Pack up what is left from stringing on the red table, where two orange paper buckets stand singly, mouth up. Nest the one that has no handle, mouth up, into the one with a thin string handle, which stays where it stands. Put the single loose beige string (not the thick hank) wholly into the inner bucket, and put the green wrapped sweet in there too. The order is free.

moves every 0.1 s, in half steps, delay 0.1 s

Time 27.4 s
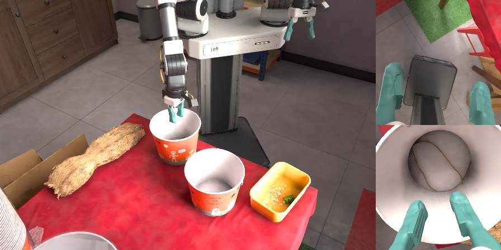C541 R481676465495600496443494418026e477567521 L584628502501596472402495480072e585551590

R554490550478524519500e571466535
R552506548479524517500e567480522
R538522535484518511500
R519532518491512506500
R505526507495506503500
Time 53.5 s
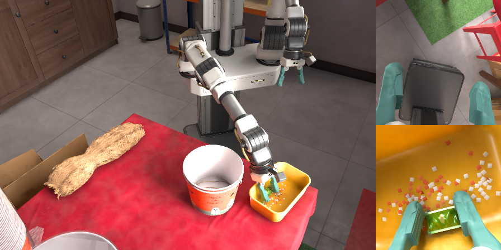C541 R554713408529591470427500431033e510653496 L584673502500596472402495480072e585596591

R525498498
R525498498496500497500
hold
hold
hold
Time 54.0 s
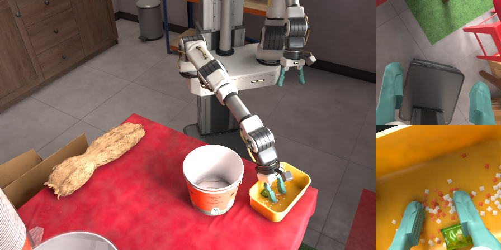C541 R559713407531589467427500431033e513656496 L584673502500596472402495480072e585596591

hold
hold
hold
hold
R500500502
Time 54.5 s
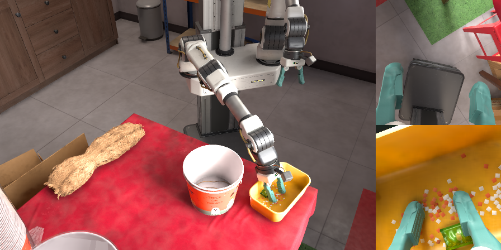C541 R559713407531589467427500431033e513656496 L584673502500596472402495480072e585596591

R499502504
R499502508
R496502511
R493502517
R490502525
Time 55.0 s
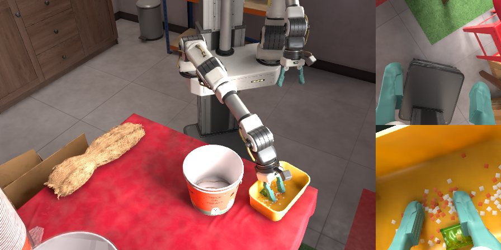C541 R559713409531589467427500431032e511653496 L584673502500596472402495480072e585596591

R489502528
R489502530
R491502529
R492502525
R495502515
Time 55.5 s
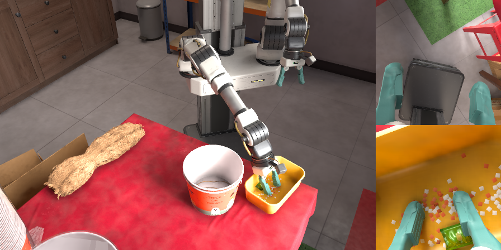C541 R556713416531589467427500432032e505641498 L584673502500596472402495480072e585596591

R497502508
hold
hold
hold
hold
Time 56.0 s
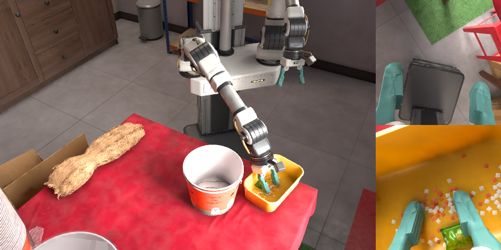C541 R556713416531589467427500431032e505640499 L584673502500596472402495480072e585596591

hold
R498500502 L500496502
R498490502e500492498 L500486502e500488498
R500474502e500476498 L500470502e500470498
R500454502e500460500 L500456502e500458498
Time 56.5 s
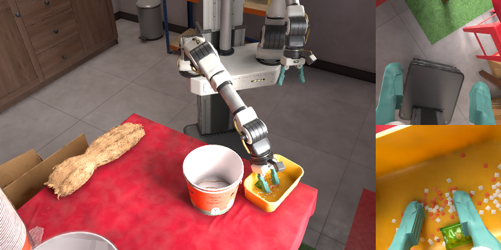C541 R556712416531589467427500431033e505639499 L584671502500596472402495480072e585596591

R500444502e500454502 L500446502e500456500
R500446502e500456500 L500448502e500456500
R500450502e502456500 L500452502e498456498
R500454502e502458500 L500456502e498458498
R500456502e502460500 L500456502e500458498
